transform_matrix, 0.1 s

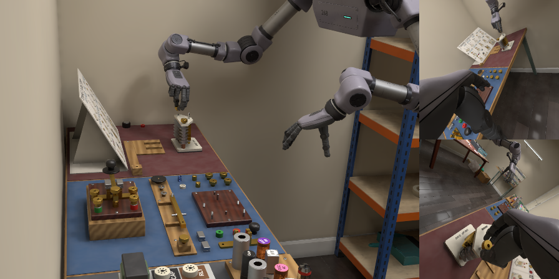R 509 -341 151, 13 7 -99, -11 99 5, 18, tips 15 29 124, 22 62 126, 5 63 126, -12 43 56, -28 40 51. L 369 289 188, 3 -4 -100, -64 77 -5, 96, tips 15 12 123, 26 -105 124, 5 -106 125, -16 -106 122, -40 -102 103. Base. Camera 1276 1428 721, -43 -84 -34, -90 44 5
right matrix: -0.986 -0.110 0.128 0.509 -0.102 0.993 0.067 -0.341 -0.135 0.053 -0.989 0.151; gripper: 0.018; thumb: 0.015 0.029 0.124; index: 0.022 0.062 0.126; middle: 0.005 0.063 0.126; ring: -0.012 0.043 0.056; little: -0.028 0.040 0.051
left matrix: -0.768 -0.639 0.033 0.369 -0.640 0.767 -0.041 0.289 0.001 -0.052 -0.999 0.188; gripper: 0.096; thumb: 0.015 0.012 0.123; index: 0.026 -0.105 0.124; middle: 0.005 -0.106 0.125; ring: -0.016 -0.106 0.122; little: -0.040 -0.102 0.103
base: 0.000 0.000 0.000

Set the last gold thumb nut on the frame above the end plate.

right matrix: -0.985 -0.110 0.132 0.510 -0.102 0.993 0.065 -0.341 -0.138 0.051 -0.989 0.148; gripper: 0.003; thumb: 0.016 0.038 0.122; index: 0.022 0.058 0.124; middle: 0.005 0.057 0.124; little: -0.027 0.039 0.051
left matrix: -0.768 -0.639 0.033 0.369 -0.640 0.767 -0.041 0.289 0.001 -0.052 -0.999 0.189
